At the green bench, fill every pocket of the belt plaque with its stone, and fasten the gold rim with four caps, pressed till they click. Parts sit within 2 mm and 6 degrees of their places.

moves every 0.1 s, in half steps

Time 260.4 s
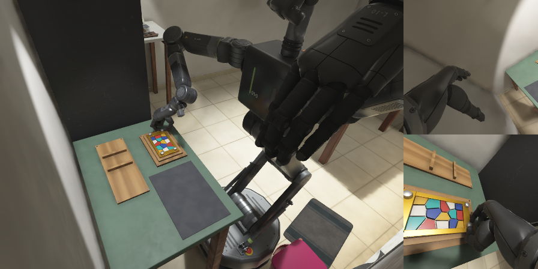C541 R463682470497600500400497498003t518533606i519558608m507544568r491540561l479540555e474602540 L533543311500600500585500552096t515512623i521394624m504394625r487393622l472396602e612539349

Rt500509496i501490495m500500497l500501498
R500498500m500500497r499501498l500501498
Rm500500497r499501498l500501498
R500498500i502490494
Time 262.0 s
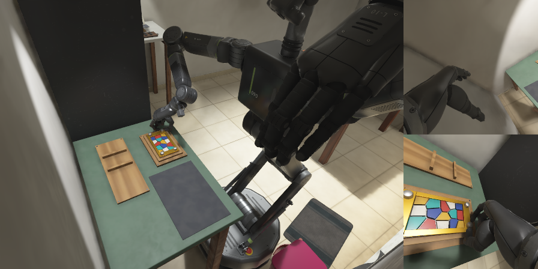C541 R464682469497600500400497498009t518529607i518563608m507544564r490540557l478541552e474602540 L533543311500600500585500552096t515512623i521394624m504394625r487393622l472396602e612539349

Ri500502499m500499507r500500505l501499503
Rt500498500i500502499m500499507l501498505
R500494500t499493500i499507499m499500505r500499506l501499503
R500488500t498488501i498513500m499501504l500500503
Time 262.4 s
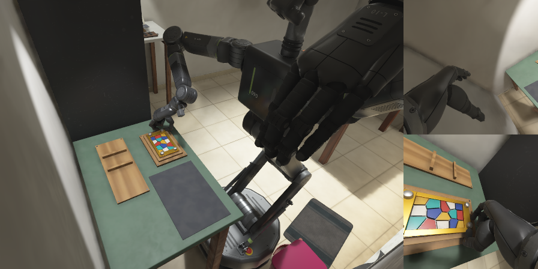C541 R464681469497600500400497498015t517525607i517568607m506543572r490540563l479540557e474602540 L533543311500600500585500552096t515512623i521394624m504394625r487393622l472396602e612539349

R500470502t497486506i498516507r500501503l500500502
R497454503t497484512i498518515r500500502
R496440507t499487515i499513515r500500501l500500501
R493430513l500500501
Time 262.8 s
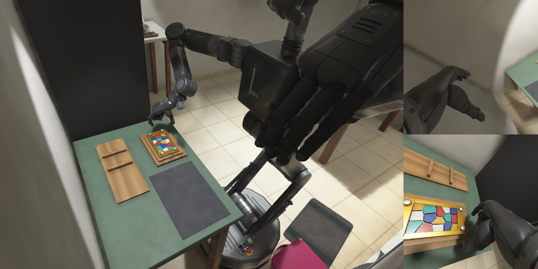C541 R463672470497600500400497498045t514507620i515589623m506544574r490540566l478540558e476598544 L532543311500600500585500552096t515512623i521394624m504394625r487393622l472396602e612539349

R490428516
R490430516
R492434515t500499500l501499501
R494444509
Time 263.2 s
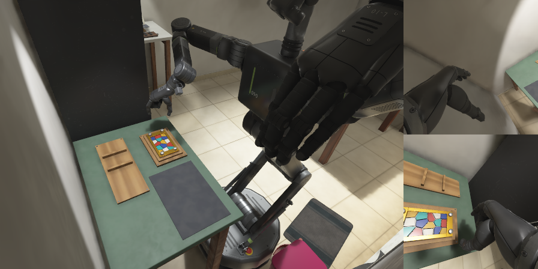C541 R461658474497600500400497498046t515505623i515589624m506544574r490540566l479539559e481594551 L533543311500600500585500552096t515512623i521394624m504394625r487393622l472396602e612539349

R497462505e510484511
R500480502
R500492500
hold
hold
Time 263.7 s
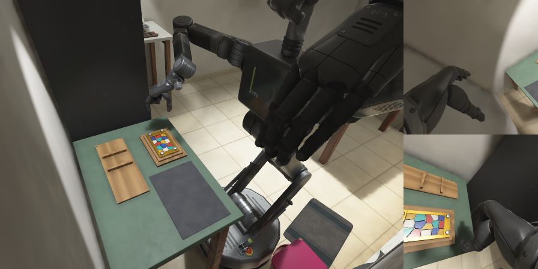C541 R461654474497600500400497498047t515504623i515589624m506544574r490540566l479539560e482592552 L533543311500600500585500552096t515512623i521394624m504394625r487393622l472396602e612539349

hold
hold
hold
R500498498
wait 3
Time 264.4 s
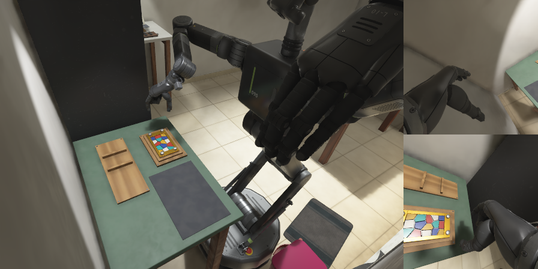C541 R461654474497600500400497498047t515504623i515589624m506544574r490540566l479539560e482592552 L533543311500600500585500552096t515512623i521394624m504394625r487393622l472396602e612539349

hold
hold
hold
hold
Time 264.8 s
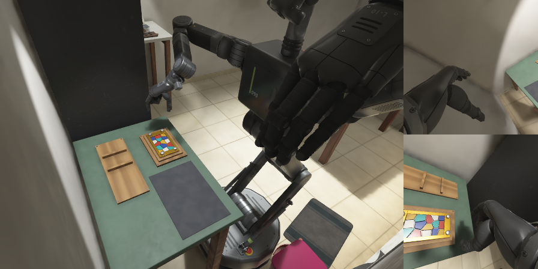C541 R461654474497600500400497498047t515504623i515589624m506544574r490540566l479539560e482592552 L533543311500600500585500552096t515512623i521394624m504394625r487393622l472396602e612539349

hold
hold
hold
hold
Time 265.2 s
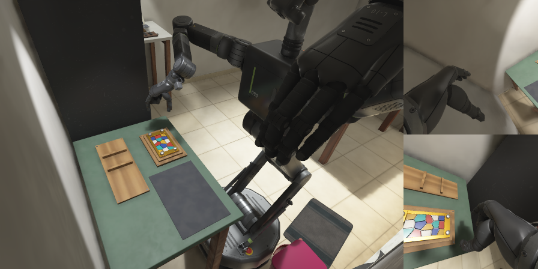C541 R461654474497600500400497498047t515504623i515589624m506544574r490540566l479539560e482592552 L533543311500600500585500552096t515512623i521394624m504394625r487393622l472396602e612539349

done
